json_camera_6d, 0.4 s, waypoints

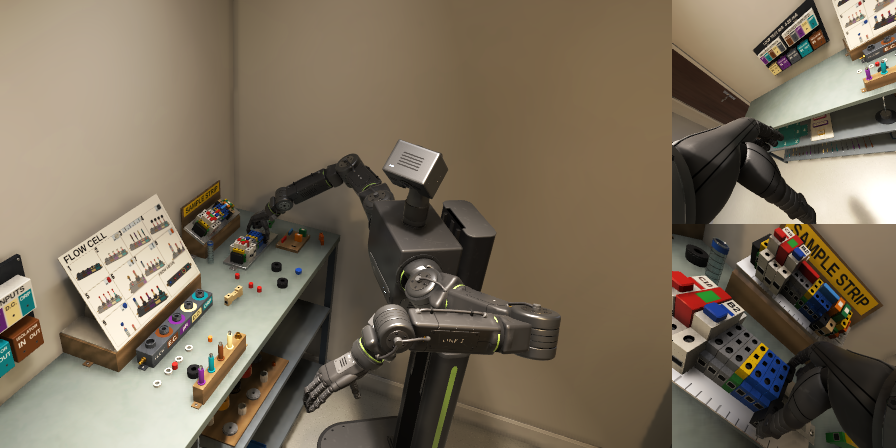R -304 41 2203, -9 87 49, -93 -25 27, 49, tips 12 -2 105, 12 83 105, 6 37 53, -9 36 48, -18 35 43. L -6 340 1109, -8 86 50, 97 -3 22, 81, tips 13 10 103, 18 -89 104, 3 -90 105, -11 -90 102, -24 -88 86. Base. Camera 1193, 8 -87 -49
{"right": {"position": [-0.304, 0.041, 2.203], "rotation": [-0.352, 0.431, -0.831, -0.931, -0.249, 0.266], "gripper": 0.049, "thumb": [0.012, -0.002, 0.105], "index": [0.012, 0.083, 0.105], "middle": [0.006, 0.037, 0.053], "ring": [-0.009, 0.036, 0.048], "little": [-0.018, 0.035, 0.043]}, "left": {"position": [-0.006, 0.340, 1.109], "rotation": [-0.210, -0.504, 0.838, 0.974, -0.034, 0.223], "gripper": 0.081, "thumb": [0.013, 0.010, 0.103], "index": [0.018, -0.089, 0.104], "middle": [0.003, -0.090, 0.105], "ring": [-0.011, -0.090, 0.102], "little": [-0.024, -0.088, 0.086]}, "base": [0.000, 0.000, 0.000]}

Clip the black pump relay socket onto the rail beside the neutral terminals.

{"right": {"position": [-0.304, 0.055, 2.213], "rotation": [-0.353, 0.432, -0.830, -0.932, -0.243, 0.270], "gripper": 0.034, "thumb": [0.016, 0.044, 0.098], "index": [0.016, 0.035, 0.099], "middle": [0.006, 0.037, 0.052], "ring": [-0.009, 0.036, 0.046], "little": [-0.018, 0.035, 0.043]}, "left": {"position": [-0.007, 0.337, 1.111], "rotation": [-0.210, -0.502, 0.839, 0.974, -0.035, 0.223], "gripper": 0.081, "thumb": [0.013, 0.010, 0.103], "index": [0.018, -0.089, 0.104], "middle": [0.003, -0.090, 0.105], "ring": [-0.011, -0.090, 0.102], "little": [-0.024, -0.088, 0.086]}, "base": [0.000, 0.000, 0.000]}
